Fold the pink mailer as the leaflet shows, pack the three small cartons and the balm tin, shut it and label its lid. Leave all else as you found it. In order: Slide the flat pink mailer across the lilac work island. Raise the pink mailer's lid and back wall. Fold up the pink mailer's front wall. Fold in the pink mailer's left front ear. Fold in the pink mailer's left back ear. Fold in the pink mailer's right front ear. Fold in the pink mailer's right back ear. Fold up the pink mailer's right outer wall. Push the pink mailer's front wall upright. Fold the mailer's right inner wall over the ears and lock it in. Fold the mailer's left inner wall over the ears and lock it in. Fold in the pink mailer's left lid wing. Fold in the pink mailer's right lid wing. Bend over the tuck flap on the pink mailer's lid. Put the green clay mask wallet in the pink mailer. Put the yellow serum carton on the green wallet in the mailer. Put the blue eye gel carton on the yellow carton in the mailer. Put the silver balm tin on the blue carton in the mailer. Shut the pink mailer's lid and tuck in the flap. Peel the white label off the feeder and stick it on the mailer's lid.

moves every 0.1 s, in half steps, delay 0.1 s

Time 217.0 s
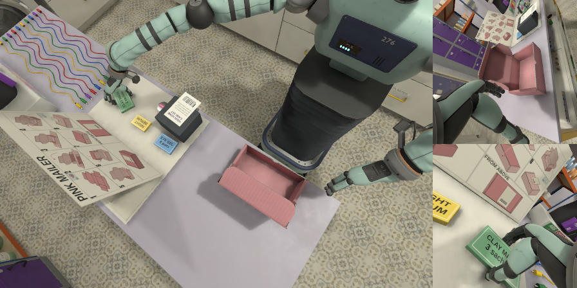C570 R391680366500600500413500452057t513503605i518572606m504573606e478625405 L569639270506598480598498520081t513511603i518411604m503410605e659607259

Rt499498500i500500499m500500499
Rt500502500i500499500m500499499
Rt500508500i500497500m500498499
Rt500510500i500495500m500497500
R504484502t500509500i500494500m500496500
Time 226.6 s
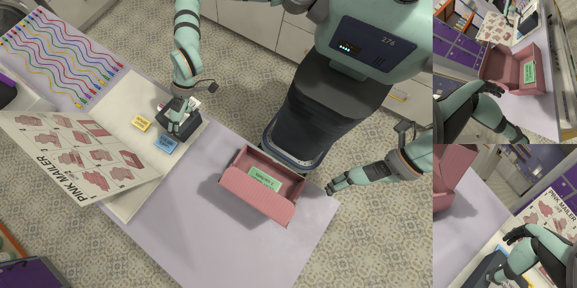C570 R456655325501600501443501418063t513501604i518577606m503577605e479608418 L569639270506598480598498520081t513511603i518411604m503410605e659607259

R397498536
R397500536
R395500535
R397504536
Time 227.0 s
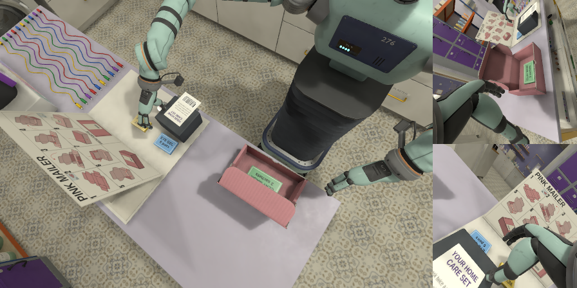C570 R432655332502600500443501418063t513501604i518577606m503577605e478611417 L569639270506598480598498520081t513511603i518411604m503410605e659607259

R401512533501500503500
R422540527
R447562519
R475544509
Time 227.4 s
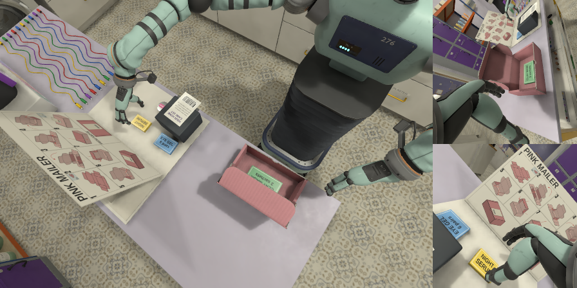C570 R414664338501600500443501418063t513501604i518577606m503577605e478618410 L569639270506598480598498520081t513511603i518411604m503410605e659607259

R496514503
hold
hold
hold
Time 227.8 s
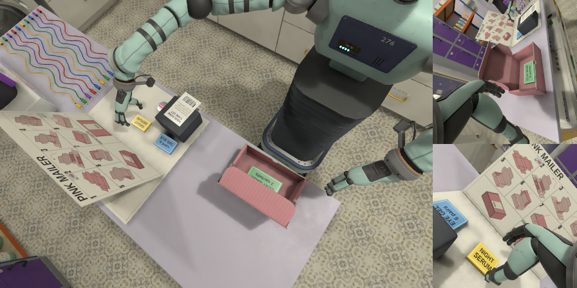C570 R413666339501600500443500418063t513501604i518577606m503577605e478619409 L569639270506598480598498520081t513511603i518411604m503410605e659607259

hold
R504498497
R506496497
hold
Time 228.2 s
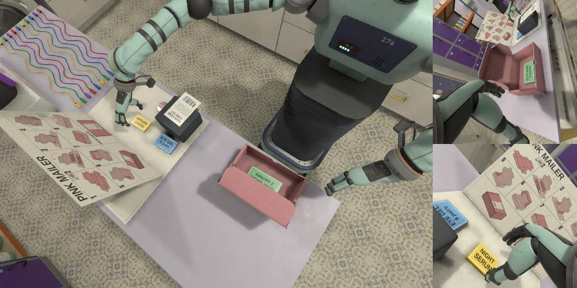C570 R413666338501600500443501418063t513501604i518577606m503577605e478619409 L569639270506598480598498520081t513511603i518411604m503410605e659607259

hold
R503496499
hold
R503506499499502502500
R502530501499504502500
